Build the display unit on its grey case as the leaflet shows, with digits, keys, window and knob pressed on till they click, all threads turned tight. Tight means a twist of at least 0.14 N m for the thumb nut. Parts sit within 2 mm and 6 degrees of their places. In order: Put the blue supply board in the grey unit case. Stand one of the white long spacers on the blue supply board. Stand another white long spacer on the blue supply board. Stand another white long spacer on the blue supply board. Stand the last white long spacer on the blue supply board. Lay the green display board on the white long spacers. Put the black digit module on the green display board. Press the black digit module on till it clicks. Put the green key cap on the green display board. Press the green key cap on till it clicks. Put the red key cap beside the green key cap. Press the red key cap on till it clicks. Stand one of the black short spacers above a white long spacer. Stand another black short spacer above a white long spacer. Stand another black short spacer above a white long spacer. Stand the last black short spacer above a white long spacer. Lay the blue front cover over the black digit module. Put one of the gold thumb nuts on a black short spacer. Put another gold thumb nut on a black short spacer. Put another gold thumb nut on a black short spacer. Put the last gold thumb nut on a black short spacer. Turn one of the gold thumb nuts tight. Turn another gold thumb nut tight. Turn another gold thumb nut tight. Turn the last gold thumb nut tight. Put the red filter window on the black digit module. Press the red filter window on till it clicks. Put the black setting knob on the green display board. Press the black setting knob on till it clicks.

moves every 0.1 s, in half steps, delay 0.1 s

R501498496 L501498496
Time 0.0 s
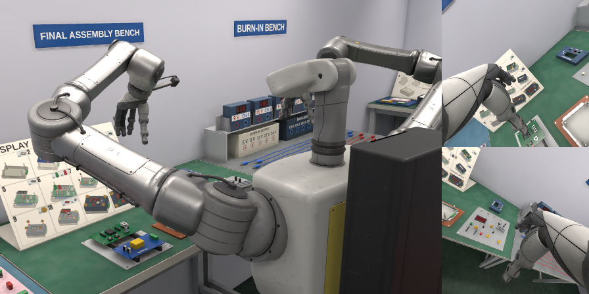C517 R559580600500600500437500578104t509490633i525612635m507613635r489613631e657542553 L438584563500600500563500422104t509510633i525388635m507387635r489387631e418555467

R501496496 L501496496
R501490496e496486499 L500490498e502494502
R501480496e498478500 L498480498e500484502
R503470496e498466500 L499470496e500474502
R503462496e498458498 L501464496e500468502
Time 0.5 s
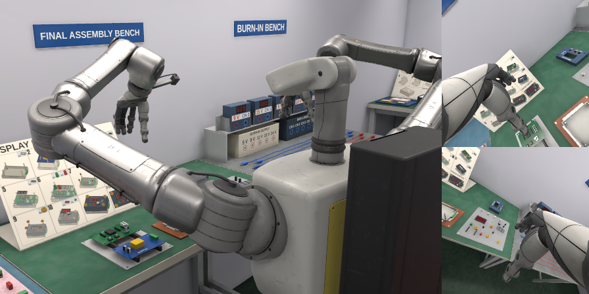C517 R559578600500600500437500578104t509490633i525612635m507613635r489613631e657541553 L438582564500600500563500422104t509510633i525388635m507387635r489387631e418554467

R501454496e496452497 L501456496e502460502
R501448496e494448497 L501448496e503456505
R501446496e494446497 L499446496e502454502
R501448496e496448497 L500450498e501456504
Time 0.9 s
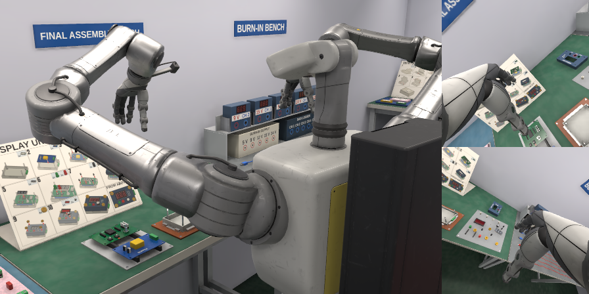C517 R559570600500600500437500578104t509490633i525612635m507613635r489613631e656532552 L438574563500600500563500422104t509510633i525388635m507387635r489387631e418545467

R501454496e496450497 L498454498e501458504
R501456496e496452497 L500456498e502460502
R501458496e496454499 L499458496e500462502
R501456496e498452500 L501456496e500460502
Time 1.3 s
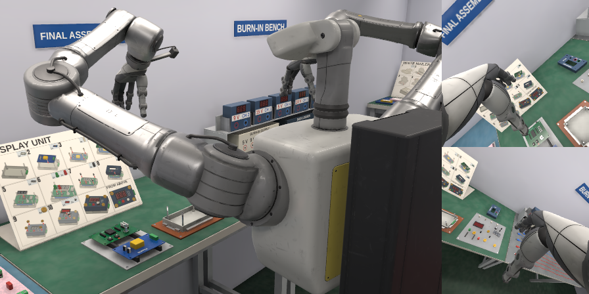C517 R559560600500600500437500578104t509490633i525612635m507613635r489613631e656523552 L438564564500600500563500422104t509510633i525388635m507387635r489387631e418536467

R501454496e498450500 L501454496e500458502
R501452496e496448497 L501452496e502456502
R503454496e496452497 L499454496e502460502
R501458494e496454497 L498458498e502462502
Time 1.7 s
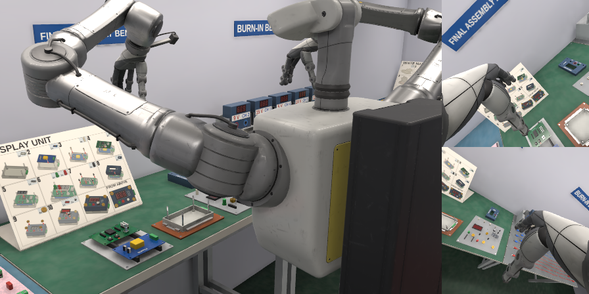C517 R559551600500600500437500578104t509490633i525612635m507613635r489613631e656513552 L438555563500600500563500422104t509510633i525388635m507387635r489387631e418527467

R501462496e498458500 L500462498e499464504
R501458496e496454499 L501458496e499462504
R501456496e498452500 L501456496e500460502
R501452494e496450497 L499454496e500458502
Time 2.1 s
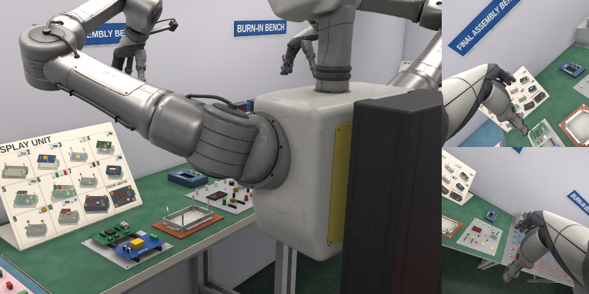C517 R559543600500600500437500578104t509490633i525612635m507613635r489613631e656505552 L438546564500600500563500422104t509510633i525388635m507387635r489387631e418519467

R501456494e496452499 L499456496e500460502
R501456496e496452497 L499456496e500460502
R501458496e496452499 L501458496e501462504
R503456496e496452499 L500458498e501460504
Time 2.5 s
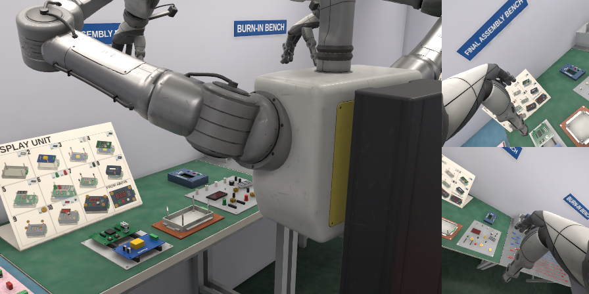C517 R559532600500600500437500578104t509490633i525612635m507613635r489613631e656494552 L438536563500600500563500422104t509510633i525388635m507387635r489387631e418507467

R503458496e498452500 L501458496e499460504
R501452496e496448497 L501452496e502456502
R501454496e496450497 L499454496e500458502
R501456494e496452499 L499456496e500460502
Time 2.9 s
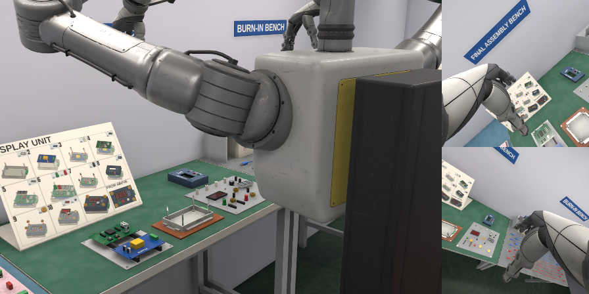C517 R559523600500600500437500578104t509490633i525612635m507613635r489613631e656485552 L438527564500600500563500422104t509510633i525388635m507387635r489387631e418498467

R501456494e496452499 L499456496e499460504
R501454496e496450497 L501454496e501458504
R501456496e496452497 L501458496e501460504
R501464496e498456500 L501466496e499466504
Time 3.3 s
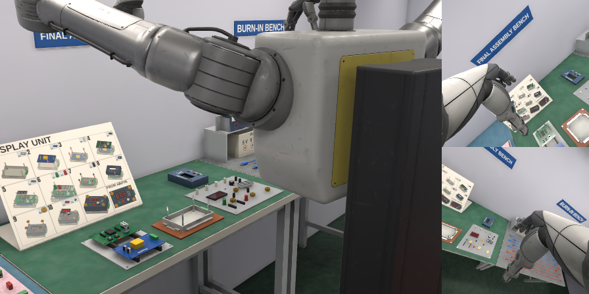C517 R559516600500600500437500578104t509490633i525612635m507613635r489613631e656479552 L438520563500600500563500422104t509510633i525388635m507387635r489387631e418492467

R501474494e500464502 L499474496e498472502
R501484496e498474502 L499484496e498482502
Re498486500 L499492496
R503496496
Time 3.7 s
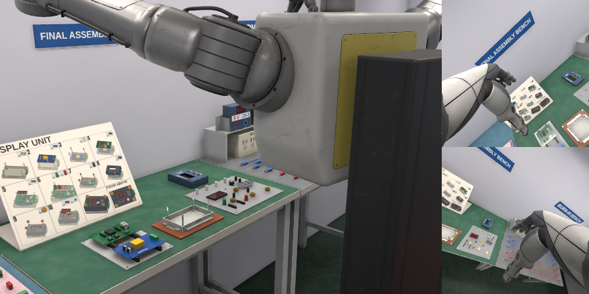C517 R559510600500600500437500578104t509490633i525612635m507613635r489613631e657472553 L438514563500600500563500422104t509510633i525388635m507387635r489387631e417485467

hold
hold
hold
B501499501
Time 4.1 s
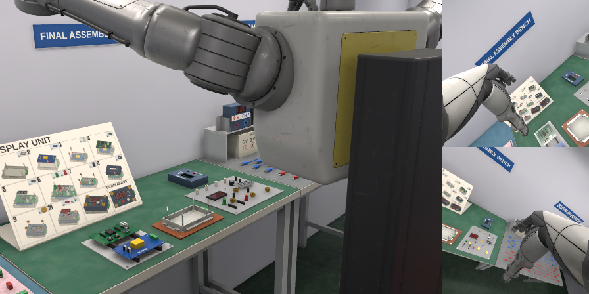C517 R559510600500600500437500578104t509490633i525612635m507613635r489613631e657473553 L438514564500600500563500422104t509510633i525388635m507387635r489387631e417485467

B506495504
R501498496 L500498498 B516487510
B528478516
B538470522
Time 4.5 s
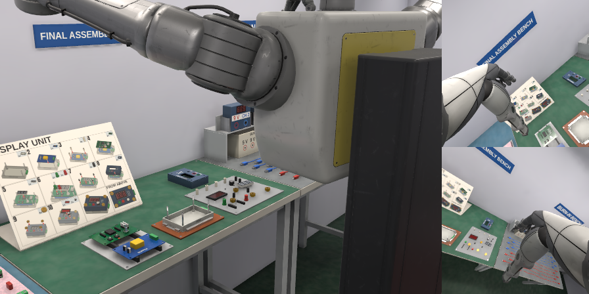C517 R555509605500600500435500576104t509490633i525612635m507613635r489613631e654472563 L435513566500600500565500424104t509510633i525388635m507387635r489387631e417485471

B546464526
B550461529
B551461530
B548463529
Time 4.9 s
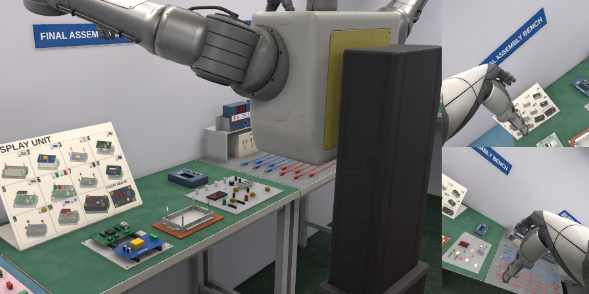C517 R541511633500600499429501571104t509490633i525612635m507613635r489613631e643472595 L425515584500600499571500429104t509510633i525388635m507387635r489387631e415485485

B543466526
B535472521
B525480515
B514489508
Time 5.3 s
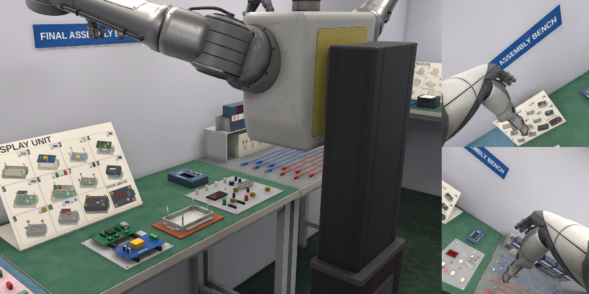C517 R530510649500600500425500566104t509490633i525612635m507613635r489613631e635472616 L416514593500600500575500434104t509510633i525388635m507387635r489387631e413485492

hold
hold
hold
hold
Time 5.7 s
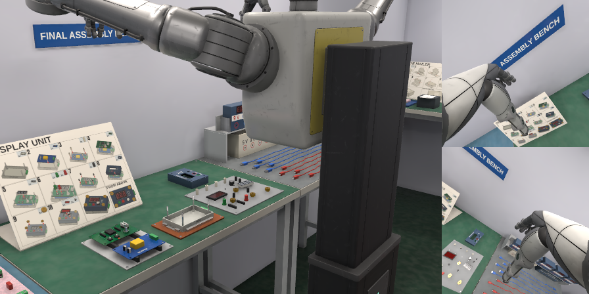C517 R528510650500600500425500566104t509490633i525612635m507613635r489613631e633473621 L415514593500600500575500434104t509510633i525388635m507387635r489387631e412485494

hold
hold
hold
hold
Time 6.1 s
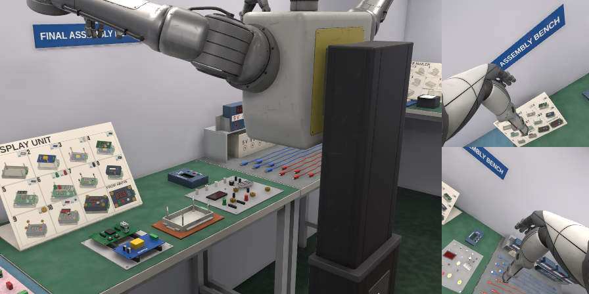C517 R528510651500600500425500566104t509490633i525612635m507613635r489613631e633472621 L415514595500600500575500434104t509510633i525388635m507387635r489387631e412485495

hold
hold
hold
Lr500502500
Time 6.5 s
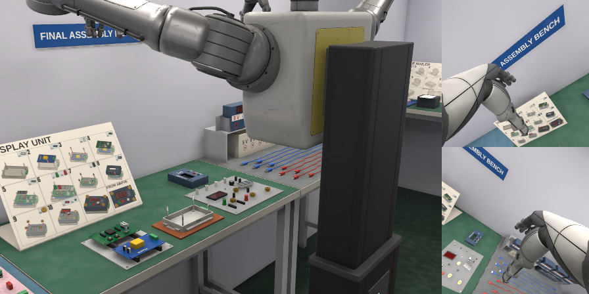C517 R528510650500600500425500566104t509490633i525612635m507613635r489613631e633472621 L415514594500600500575500434104t509510633i525388635m507387635r489387631e412485495

Lr499521500
Li501500500r499555485
Lr500562458
Lr501541445
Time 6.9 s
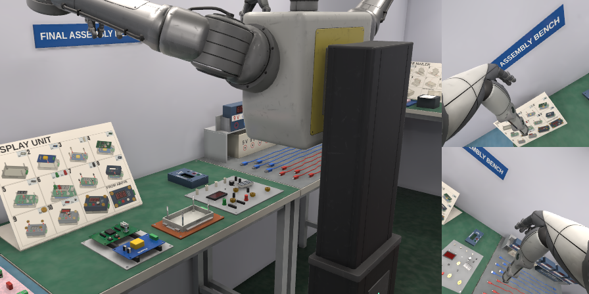C517 R528510651500600500425500566104t509490633i525612635m507613635r489613631e633472621 L415514594500600500575500434104t509510633i525388635m507387635r487431623e412485495

Lr502514459
hold
Lr501500494
hold
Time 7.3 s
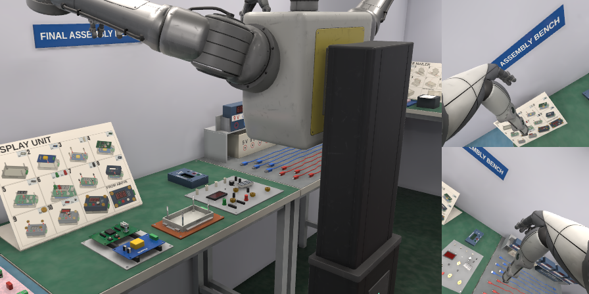C517 R528510651500600500425500566104t509490633i525612635m507613635r489613631e633472621 L415514594500600500575500434104t509510633i526388635m507387635r489457573e412485495

Ri499500500m500493500r500498500
Ri496500500m499472494r499479500
Ri493500500m499447474r499445485
Ri493500499m500446451r500438458
Rm501469459r501459444
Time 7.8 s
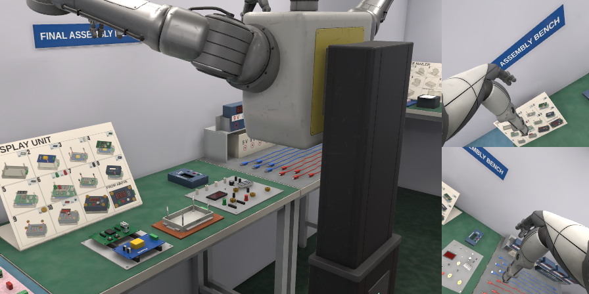C517 R528510651500600500425500566089t509490633i521612635m506579626r488584630e633472621 L415514594500600500575500434104t509510633i526388635m507387635r490457571e412485495

Ri498502499m501490475r502487459
hold
Rm500499495r501500495
hold
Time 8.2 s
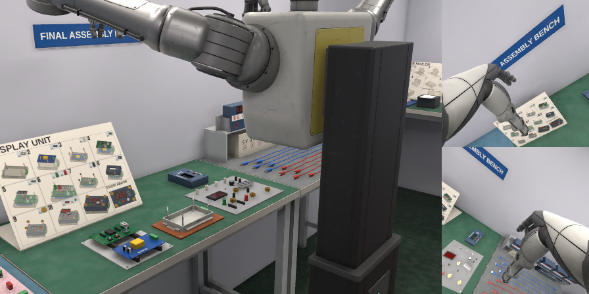C517 R528510651500600500425500566072t509490633i516609635m506547583r489544573e633472621 L415514594500600500575500434104t509510633i526388635m507387635r490457571e412485495

L502502498502500498500
L510512504505500493500
L518524513510500487500
L529536523517498481500
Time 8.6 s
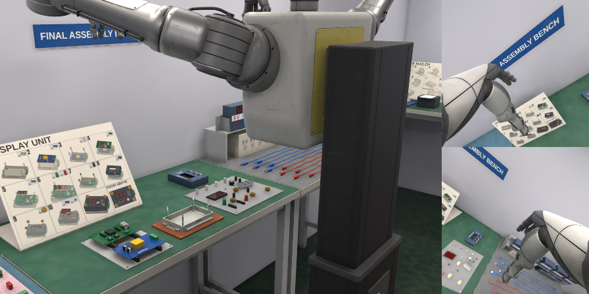C517 R528510651500600500425500566072t509490633i516609635m506547580r490543572e633472621 L416515595502600501575499434104t509510633i526388635m507387635r490457571e412486495

L540548529523496471500e488544500
L554554531527496460500e485554493
L567558533531494448500e483566491
L580558533535490437500e483584493
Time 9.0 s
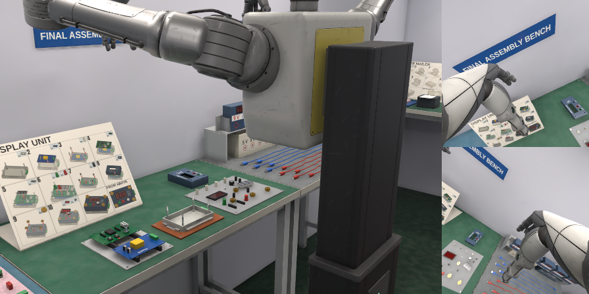C517 R528510651500600500425500566072t509490633i516609635m506547580r490543572e633472621 L427526603525595518576492435104t509510633i526388635m507387635r490457571e408498495

L588552531536486427500e484596487
L593542524536482415500e487606482
L595528516535478400500e492616476
L588510507533474388500e497624469
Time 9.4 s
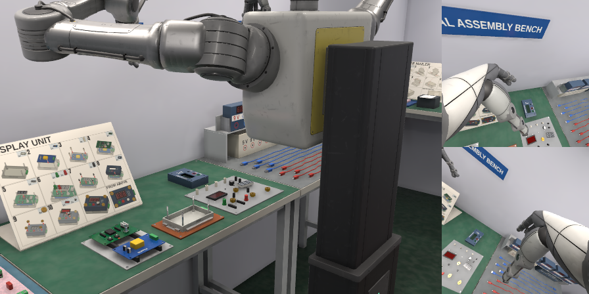C517 R528510651500600500425500566072t509490633i516609635m506547580r490543572e633472621 L444534610560569540574472439104t509510633i526388635m507387635r490457571e406512492

L574492494529472377500e504628462
L556476481525472364500e512636451
L530460468522472354500e523640447
L499450457520472343500e535644445
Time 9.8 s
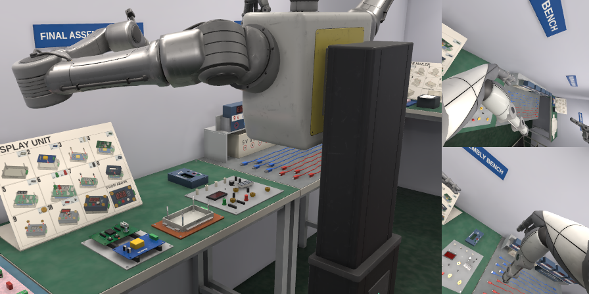C517 R528510651500600500425500566072t509490633i516609635m506547580r490543572e633473621 L461531611578496562543432441104t509510633i526388635m506387635r490457571e406536485

L464448445520474333500e548646443
L430458436520478329500
L398482428521478327500
L377518421523478325500
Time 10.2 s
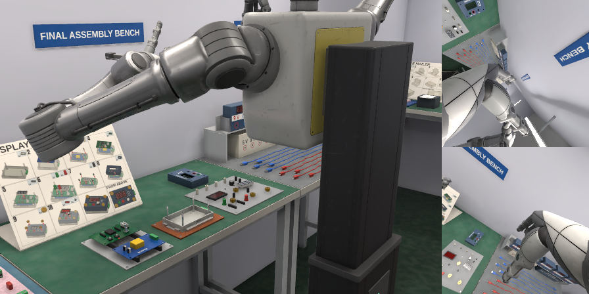C517 R528510651500600500425500566072t509490633i516609635m506547580r490543572e633472621 L449517600502425566460439431104t509510633i526388635m506387635r490457571e417568470

L366560413523474327500e601638454
L368604405522470331500e606620451
L387640398523466340500e605602453
L415672391520462345500e611592454
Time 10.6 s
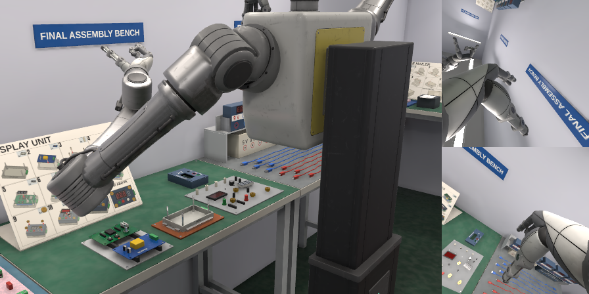C517 R528510651500600500425500566072t509490633i516609635m506547580r490543572e633472621 L422530585425460552441507419104t509510633i526388635m506387635r490457571e431586462

L450688388516458355500e611578456
L484690388512456368500e608564457
L517682387508454380500e604554460
L541668389504454389500e597542463
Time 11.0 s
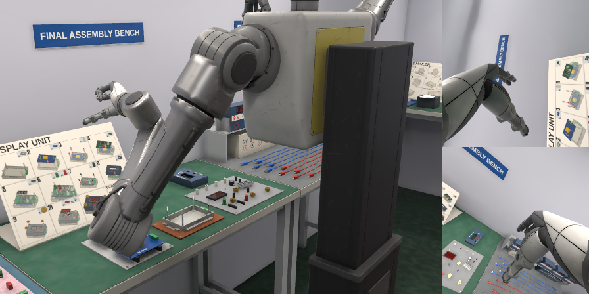C517 R528510650500600500425500566072t509490633i516609635m506547580r490543572e633472621 L409570562415545528499552415104t509510633i526388635m506387635r490457571e453602451

L558648396500456401500e590532468
L568622406496458416500e579524475
L573600415494462428500e570518479
L571580427494468438500e560514482
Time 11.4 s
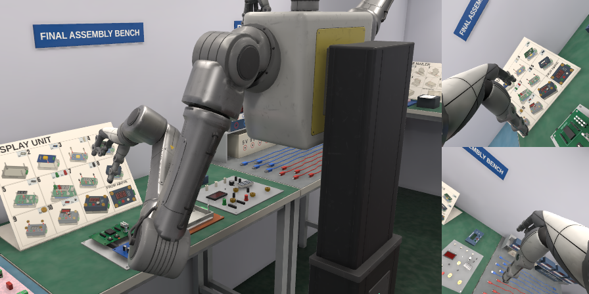C517 R528510650500600500425500566072t509490633i516609635m506547580r490543572e633472621 L421603540459591510556534424104t509510633i526388635m506387635r490457571e472609442

L563560439494474450500e547510485
L551544452492480462500e536506490
L536528463492486474500e525502496
L522514479496492485500e512502500
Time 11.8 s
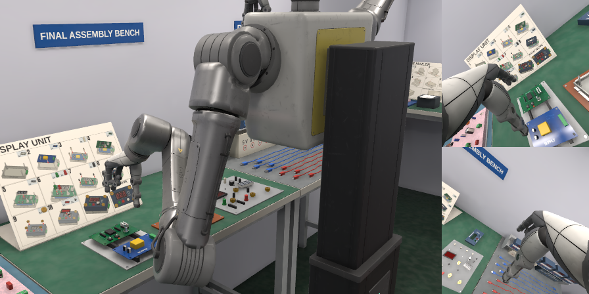C517 R528510650500600500425500566072t509490633i516609635m506547580r490543572e632472621 L436617527493600502577506437104t509510633i526388635m506387635r490457571e483611438

hold
hold
hold
hold
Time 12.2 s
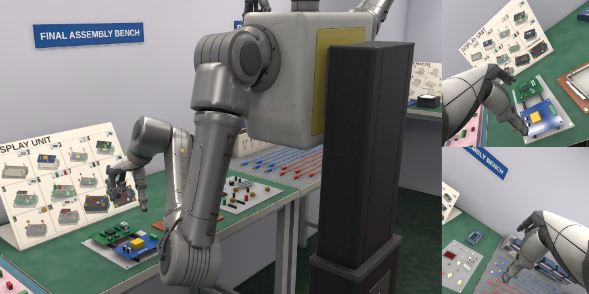C517 R528510651500600500425500566072t509490633i516609635m506547580r490543572e632472621 L439619525500600500579500439104t509510633i526388635m506387635r490457571e485611438

L501500496
hold
hold
R497500491495502503500
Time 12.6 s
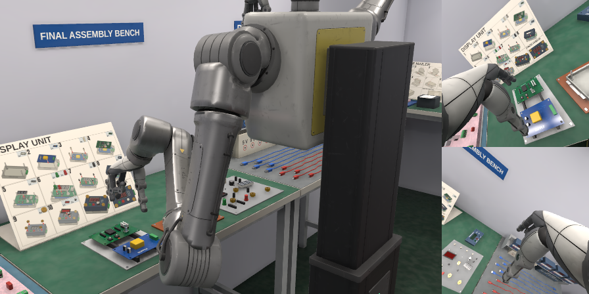C517 R528510651500600500425500566072t509490633i516609635m506547580r490543572e632472621 L439619525500600500579500439104t509510633i526388635m506387635r490457571e485611438

R490504486488506510500
R481506479479510517500
R474508471470516523500e503514509
R467508464459520530500e504520511
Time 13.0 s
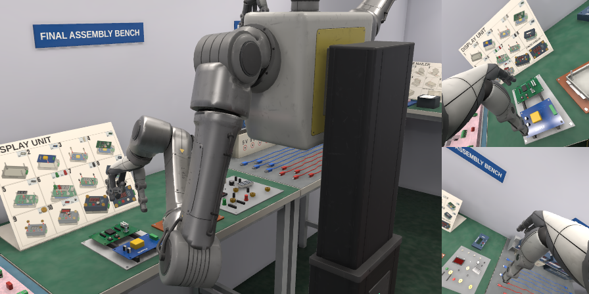C517 R524512647489598486429502571072t509490633i516609635m506547580r490543572e633475623 L439619525500600500579500439104t509510633i526388635m506387635r490457571e485611438

R461504457448524534500
R453498454437530538500
R449492455425536538500
R446484459412540540500
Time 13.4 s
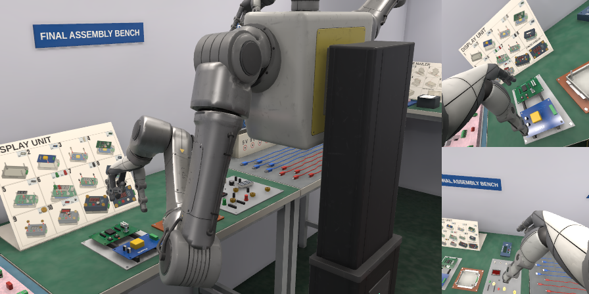C517 R515511638463582457441515579072t509490633i516609635m506547580r490543572e634480626 L439619525500600500579500439104t509510633i526388635m506387635r490457571e485611437

R445476465402544539500e502554527
R446470473391546537500e497562530
R448464485379548533500
R451470504368548525500
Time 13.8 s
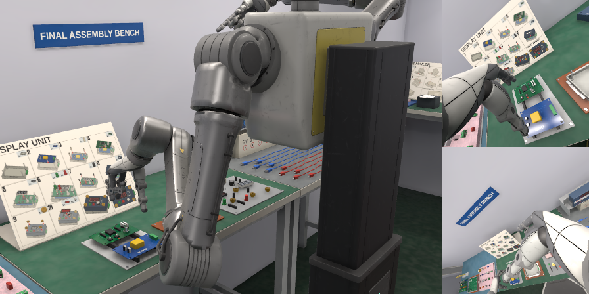C517 R501503631426516434458564564072t509490633i516609635m506547580r490543572e634493632 L439619525500600500579500439104t509510633i526388635m506387635r490457571e485611437

R452478520359546519500
R452492535350546514500
R454514545345544507500
R455538549340540498500
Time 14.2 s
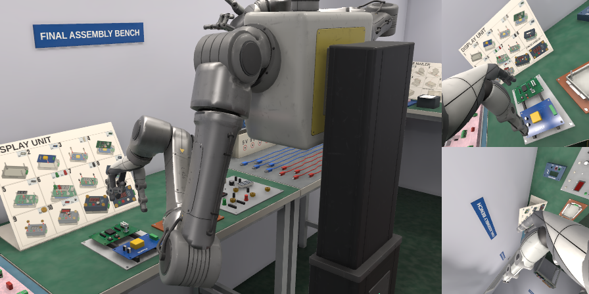C517 R491498638412462471460592500072t509490633i516609635m506547580r490543572e631504637 L439619525500600500579500439104t509510633i526388635m506387635r490457571e485611437

R456564545339534492500
R454588535340532488500
R454608519341530482500
R456624499346526476500
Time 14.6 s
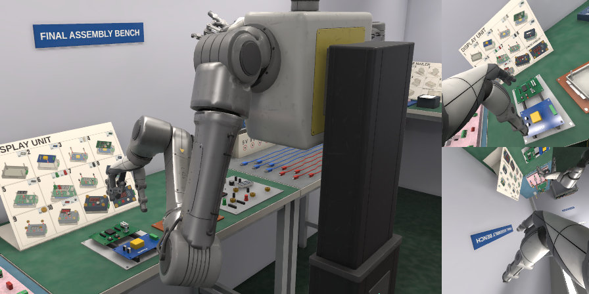C517 R482513650411474537455545423072t509490633i516609635m506547580r490543572e624519643 L439619525500600500579500439104t509510633i526388635m506387635r490457571e485611437

R457636477351524471500
R458658459356528464500e446560517
R464680445370536454500e443562515
R478690440393538446500
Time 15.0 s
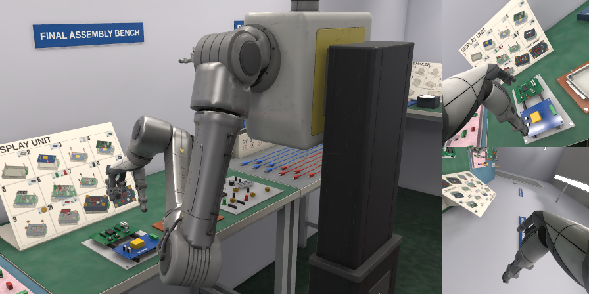C517 R473547646423543546439470427072t509490633i516609635m506547580r490543572e615533646 L439619525500600500579500439104t509510633i526388635m506387635r490457571e485611437

R494684428417534440500
R511666419435530441500
R522642414447526443500e446530507
R530618418458522448500e450522506
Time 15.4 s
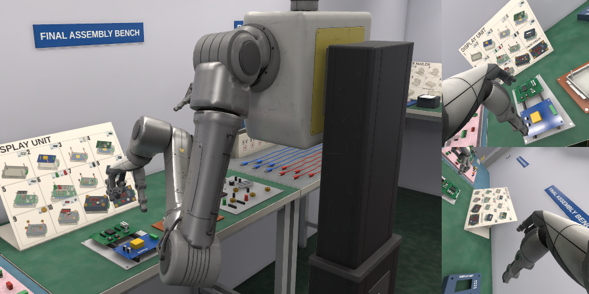C517 R475589628464592519410471468072t509490633i516609635m506547580r490543572e600547648 L439619525500600500579500439104t509510633i526388635m506387635r490457571e485611437

R533598424467518452500e455518505
R533578437476514460500e461518502
R529556448483510469500e469514501
R524536463489508478500e478510500
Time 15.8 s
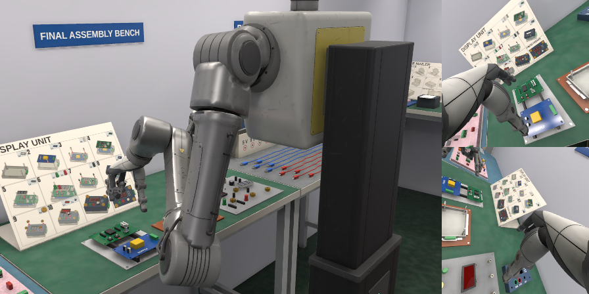C517 R482606616491600504402492482072t509490633i516609635m506547580r490543572e594550648 L439619525500600500579500439104t509510633i526388635m506387635r490457571e485611437

R516520478494504487500e486502502
R508506489497502493500
R501500496
hold
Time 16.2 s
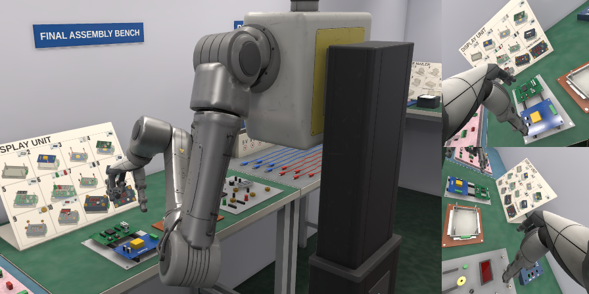C517 R485610612500600500401500485072t509490633i516609635m506547580r490543572e591551649 L439619525500600500579500439104t509510633i526388635m506387635r490457571e485611437

hold
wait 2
R502496498
R503496496
hold
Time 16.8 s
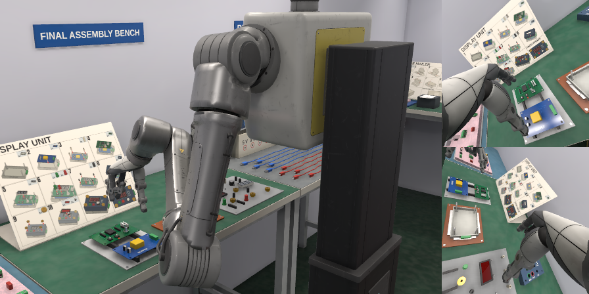C517 R485610612500600500401500485072t509490633i516609635m506547580r490543572e591551649 L439619525500600500579500439104t509510633i526388635m506387635r490457571e485611437

hold
hold
R500508498t501505501i500498501 L505504495t501495501i500504501m500503500
R500522498t501508501i500495500 L512512490t501492501i500507501m500507500
R502538498t502510500i500492500 L517522483t502490500i500510500m500509500
